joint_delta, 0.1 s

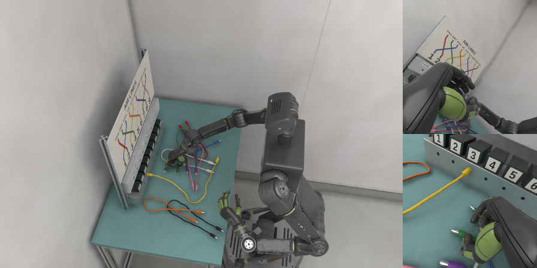R joints 39 28 -50 87 -137 52 -142, 549 -69 12, -6 36 -93, 98 20 1, 12, tips 18 28 106, 17 66 107, 6 43 74, -10 40 66, -21 39 60. L joints -48 14 29 135 143 -62 -31, 211 182 251, 8 -99 7, -86 -11 -51, 29, tips 15 -25 125, 21 -69 125, 4 -69 125, -12 -69 122, -27 -71 109. Torso joints 454. Base. Camera 154 1072 1746, 13 -63 -77, -98 -19 -2

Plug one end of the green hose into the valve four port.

R487496509497493496492501t500500500i500500500m500500500l501500500 L500501500500500501501501t500500500i500500501m500500500l500500500 B500500500
